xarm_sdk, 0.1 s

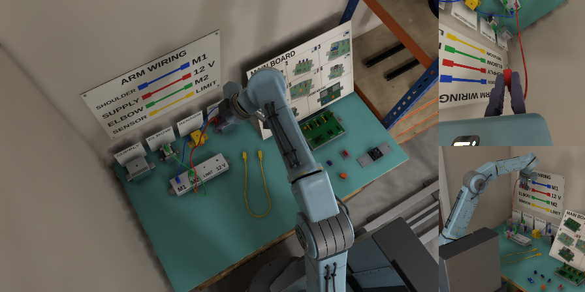R 68 -555 423, 51 -22 -83, 42 91 2, 12. Base. Camera 267 -184 1306, -18 -33 -93, -87 50 -1
arm.set_servo_cartesian([67.5, -555.1, 422.9, 178.5, 33.9, 154.1])
arm.set_gripper_position(138)
base.move(0.0, 0.0, 0.0)

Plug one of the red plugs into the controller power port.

arm.set_servo_cartesian([70.1, -535.1, 469.0, 178.5, 29.9, 154.6])
arm.set_gripper_position(0)
base.move(-0.2, 0.0, 0.0)
